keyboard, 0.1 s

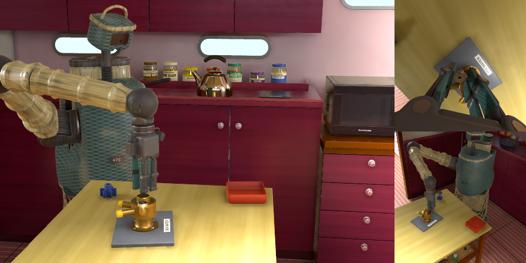R -148 494 1356, 0 100 0, 62 0 -79, 27. Base. Camera 610, 0 24 97, 100 0 0

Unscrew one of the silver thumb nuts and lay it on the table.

> f1 e11
